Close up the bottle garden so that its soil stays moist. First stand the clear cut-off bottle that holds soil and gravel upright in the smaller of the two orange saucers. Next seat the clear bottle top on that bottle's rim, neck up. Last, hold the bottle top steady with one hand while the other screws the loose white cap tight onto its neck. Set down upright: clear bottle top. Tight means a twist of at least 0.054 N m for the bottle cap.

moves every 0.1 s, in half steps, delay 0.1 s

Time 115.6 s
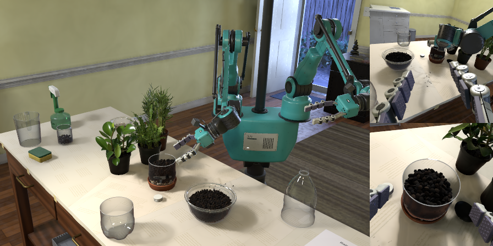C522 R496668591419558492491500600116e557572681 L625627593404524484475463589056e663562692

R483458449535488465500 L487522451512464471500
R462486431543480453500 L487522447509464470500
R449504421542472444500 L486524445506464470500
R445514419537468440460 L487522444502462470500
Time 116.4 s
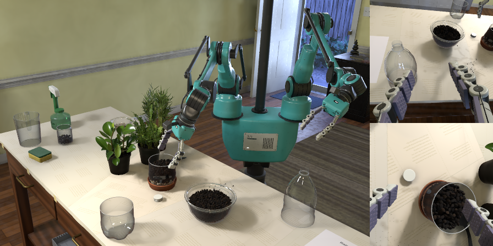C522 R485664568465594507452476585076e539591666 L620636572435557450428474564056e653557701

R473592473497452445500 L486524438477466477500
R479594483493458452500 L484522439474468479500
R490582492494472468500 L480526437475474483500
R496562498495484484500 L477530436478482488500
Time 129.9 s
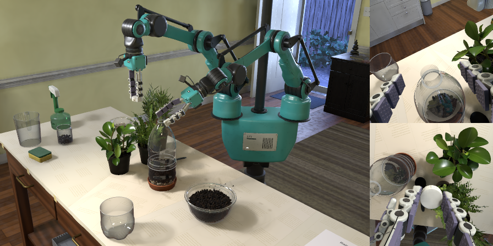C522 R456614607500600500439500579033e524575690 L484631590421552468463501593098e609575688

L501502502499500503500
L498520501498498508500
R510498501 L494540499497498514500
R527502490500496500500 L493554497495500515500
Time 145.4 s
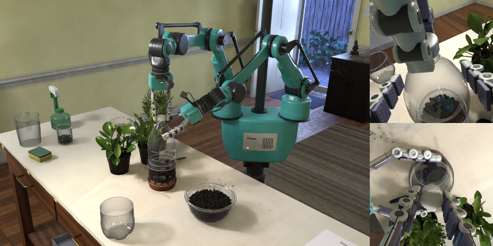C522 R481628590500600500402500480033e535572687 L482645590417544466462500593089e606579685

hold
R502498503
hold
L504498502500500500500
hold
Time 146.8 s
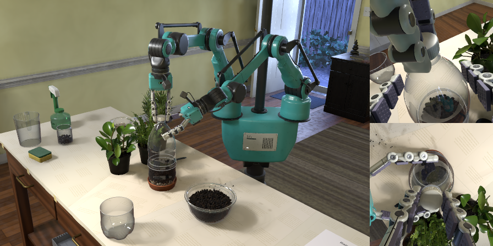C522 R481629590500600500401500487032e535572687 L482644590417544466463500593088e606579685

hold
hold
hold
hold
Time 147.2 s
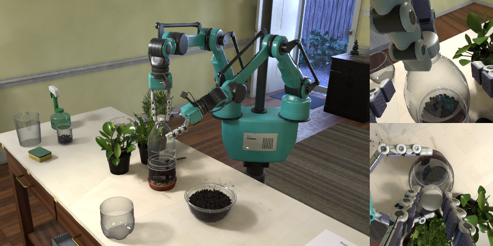C522 R481628590500600500401500487032e535572687 L482645590417544466463500593112e606579685

L510494505
L527486511500498500500
R502500503500500500518 L545476518
L561468524
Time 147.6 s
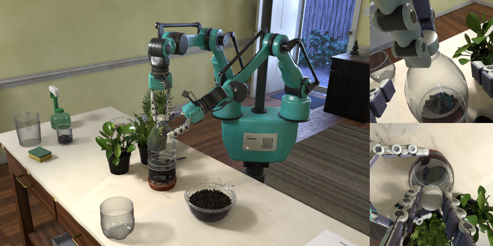C522 R481628590500600500401500487032e535572687 L484644591417544466462500593111e607578686

L576460529
L591452536
L605450536500498500500
R504496502 L620454529502494499500
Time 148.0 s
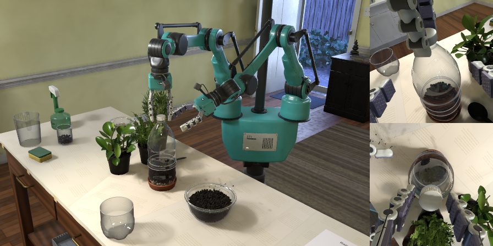C522 R481629590500600500401501487051e535572687 L498637596417544465462500592112e616569692

R504484502 L630466516502490499500
R503464501 L635480498502484499500
R511450502499488503500 L639490486502480499500
R527446504502466506500 L641496482502476499500
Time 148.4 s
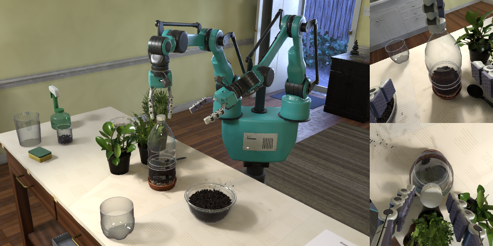C522 R481624590500600500401500486051e535573686 L522632598420545459454500589112e631558703

R548458507505436511500 L643496481502476496500
R568478508509406513500 L643496481502474496500
R580496510513386516500 L643496481502476496500
R585506509516376518500 L642496479501474497500
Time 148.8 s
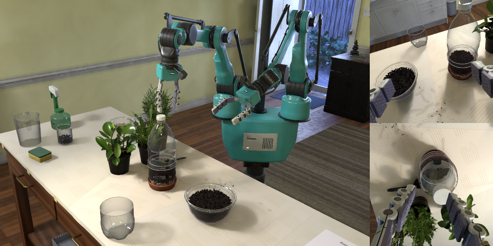C522 R489619591494600502414496448051e539570688 L544631595427546450443499582112e638555709

R582510508518374517500 L642496479501476497500
R579514508521372517500 L642496479501474497500
R572518508524374515500 L643496481502474496500
R565526508527374516500 L643498481502474496500
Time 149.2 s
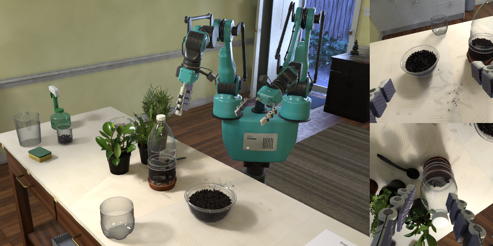C522 R504622592479598503483500401051e550562696 L570631591437548439431500572112e646553719

R555536507531376518526 L640498480503476498500
R545546506535376518500 L636498481502476499500
R535556506539378520500 L621496483501480497500
R524568504544380519500 L595496488501484497500
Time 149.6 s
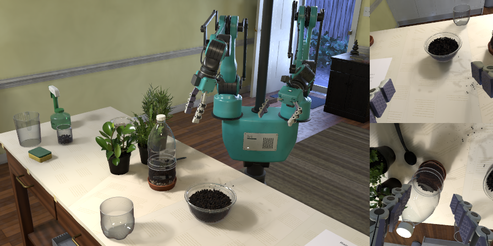C522 R512630593466594502553521418076e555560700 L593631588446549432422499562112e649552724

R514578503548382521500 L564498492501488497500
R506586501552382521500
R498590501556384523500 L515500497
R497592502560386523500
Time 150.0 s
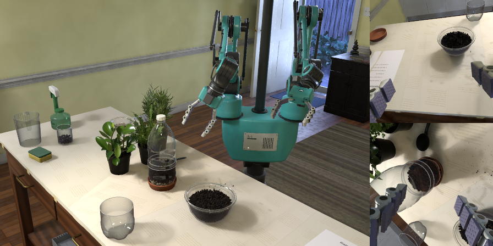C522 R514643593454589500585544472077e557560699 L601630587449550430419500558112e650552726

R497592502563390523500
R497592502566392524500
R497594502570394526500
R496594501572396527500
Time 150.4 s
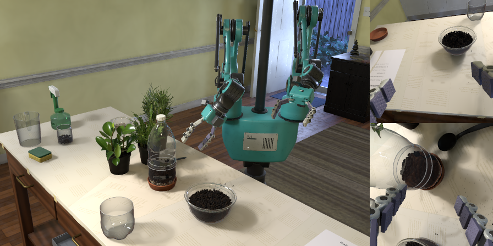C522 R512660593442581498572552546077e559563693 L601630587450550429419500558112e650552726

R496594501577398526500
R496592501581402528500 L504498502
R497586502575412527500
R498572501566428524500
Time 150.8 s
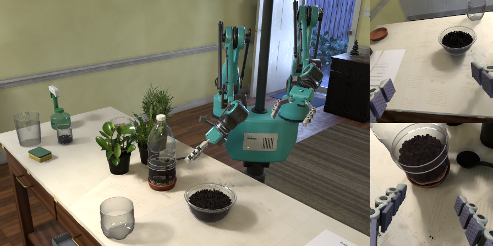C522 R511676593431572494519526594077e560570683 L601630587450550429419500558112e650552726

R501550502549450516500
R501526502527472509500
hold
R502500503
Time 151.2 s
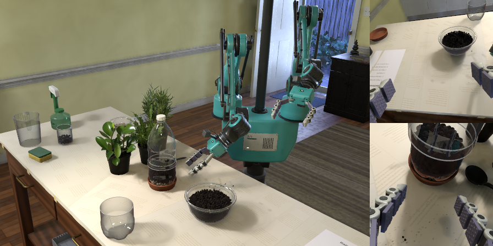C522 R511685593426567492490501599077e561576675 L601630587450550429419500558112e650552726

R502498503500500500500
hold
R501502502
R490516499
R475534498
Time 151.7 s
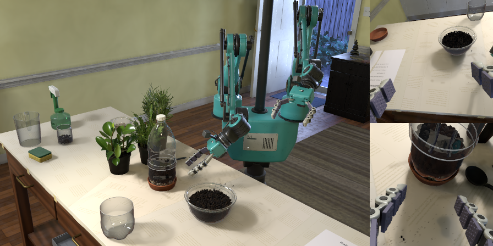C522 R510685593426567492489500599077e561576675 L601630587450550429419500558111e650552726

R462550496
R456556495
R457542497
R460524497
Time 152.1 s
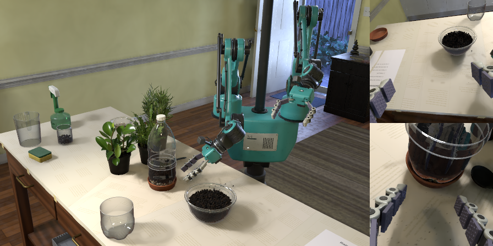C522 R505693592426567492489500599077e558581670 L601630587450550429419500558111e650552726

R467508497
R472500497
R479498497
R482498495
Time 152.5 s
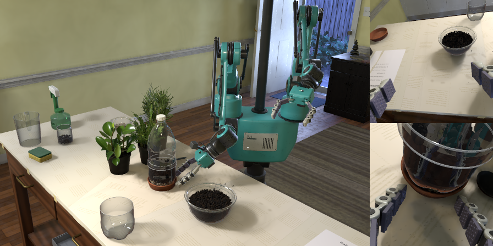C522 R498696591426567492489500599077e555584668 L601630587450550429419500558112e650552726

R477498491
R470498486
R461498480500500500497
R453498476500500500508
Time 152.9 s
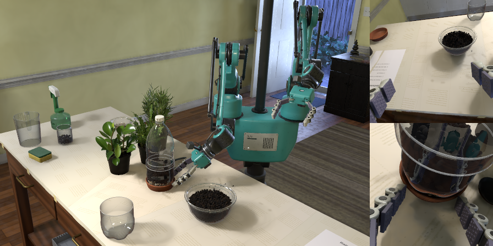C522 R494696590426567492490500599078e553585668 L601630587450550429419500558112e650552726

R444498470500502500500
R439498466
R437498465498504501500
R434498464
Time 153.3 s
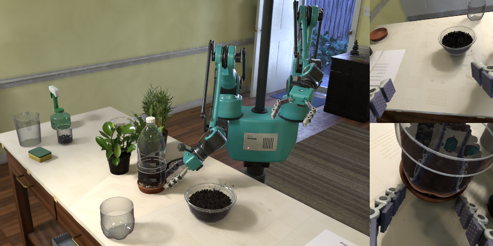C522 R484696584426567494491500600077e547589666 L601630587450550429419500558112e650552726

R433498467498504501500
R431498468498504501500
R433498470498506501500
R433498470
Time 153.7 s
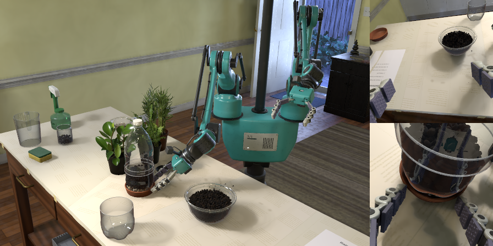C522 R474696578426567495494500600077e544593664 L601630587450550429419500558112e650552726

R434498472500504500500
R432498473500504500500
R431498476500506500500
R430498477499506503500
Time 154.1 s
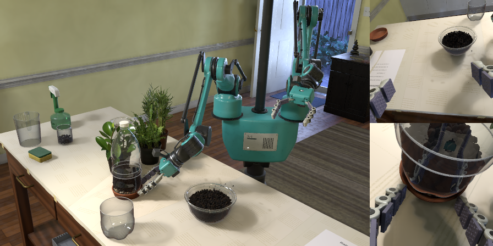C522 R463696573426567498497500600077e538600661 L601630587450550429419500558112e650552726

R429500482499506503500
R427500488498506501500
R426498496498508501500
R426498503498508501500
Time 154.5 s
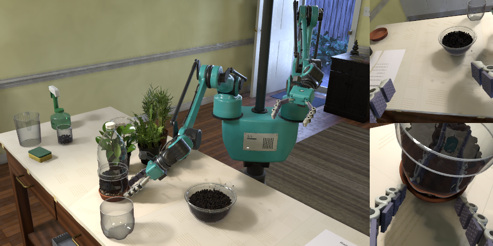C522 R450696569426567501501500600077e533608659 L601630587450550429419500558112e650552726

R426498510498508501500
R427500517500508500500
R426500522500508500500
R428500525500508500500
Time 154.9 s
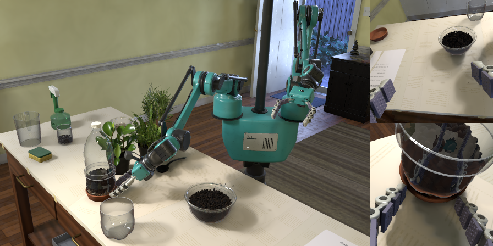C522 R438696569426567505506500600077e527615659 L601630587450550429419500558112e650552726

R430500532500508500500
R433500537
R434500545498506501500
R438500548498506501500
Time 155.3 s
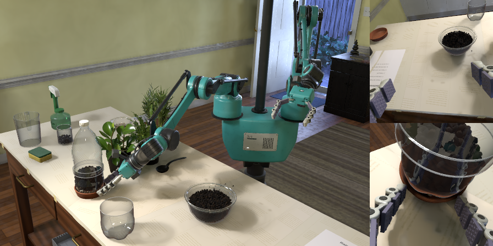C522 R426696573426567507510500600077e522620660 L601630587450550429419500558112e650552726

R444498546500506500500
R454498540500506500500
R471498529
hold
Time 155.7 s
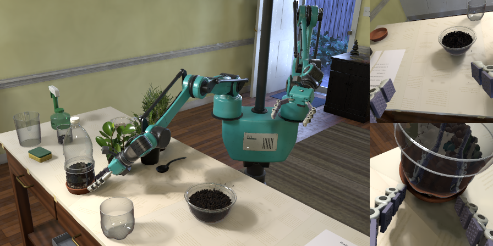C522 R416696580426567509512501599077e517619663 L601630587450550429419500558112e650552726

R497498509
hold
hold
hold
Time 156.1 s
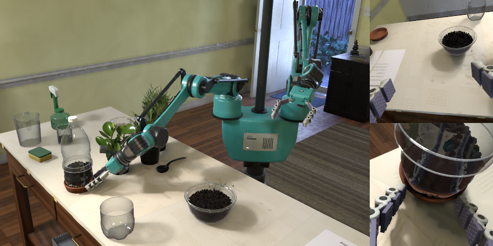C522 R414696582426567509513501599077e516619664 L601631587450550429419500558112e650552726

hold
R513496494
R527492482
R541482468
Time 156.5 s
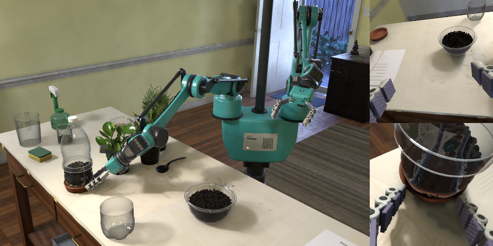C522 R414696582426567509513501599076e517619664 L601630587450550429419500558112e650552726

R552472459
R551466462
R535476477 L504498502
hold
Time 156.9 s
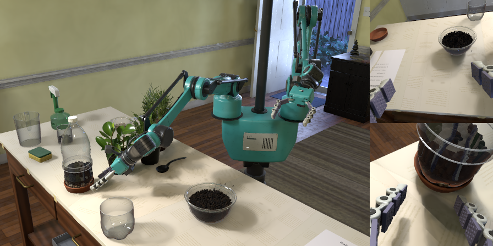C522 R422692575426567510514500599076e520620661 L601630587450550429419500558112e650552726

hold
hold
hold
R518484498
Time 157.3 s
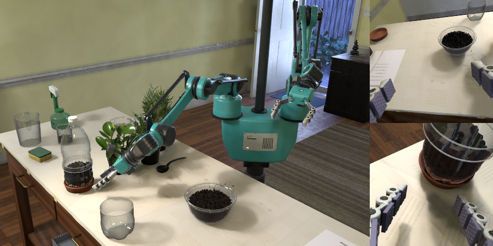C522 R423691574426567510514500599076e521620661 L601630587450550429419500558112e650552726

R534468490500500500540
R556446480500498500500
R572430475499494503500
R583416477501488504500
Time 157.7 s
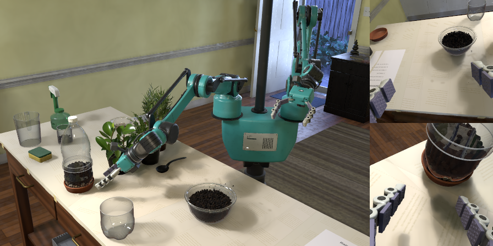C522 R428687572426567510513500599088e524617660 L601630587450550429419500558112e650552726

R587410484501482504500
R591406489500478507500
R590406491500478507500
R587408494500478507500
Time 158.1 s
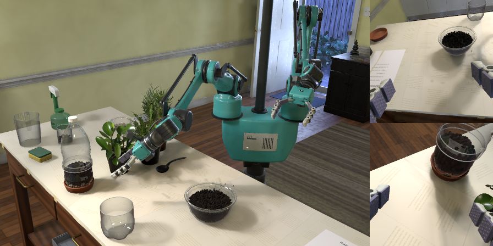C522 R444670568424564501502501600116e534596665 L601630587450550429419500558112e650552726

R581416492502480506500
R566432495501484504500
R548450497501488504500
R526470500
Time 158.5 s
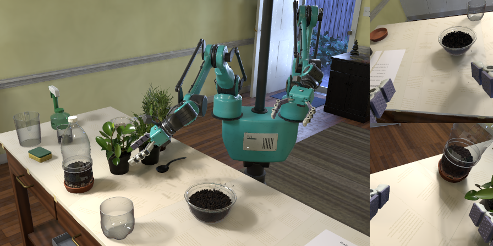C522 R456658567422562493492500600116e540586670 L601630587450550429419500558112e650552726

hold
hold
hold
hold
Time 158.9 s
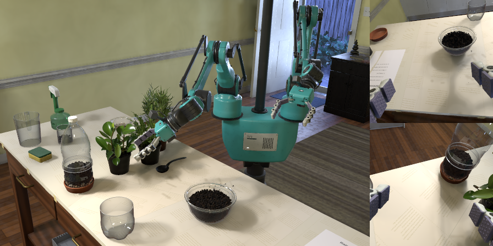C522 R459655567422561491489500599116e542583672 L601630587450550429419500558111e650552726

hold
R504498502
hold
hold
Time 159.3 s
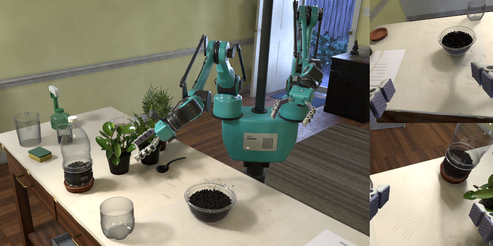C522 R459655567421561491489500599116e542583672 L601630587450550429419500558112e650552726

hold
hold
hold
hold
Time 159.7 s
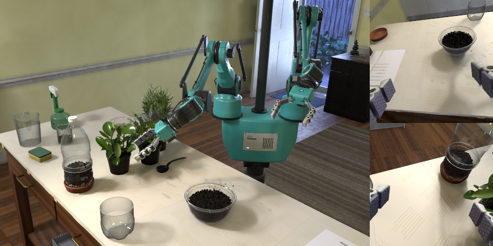C522 R459655567421561491489500599116e542583672 L601630587450550429419500558112e650552726

done
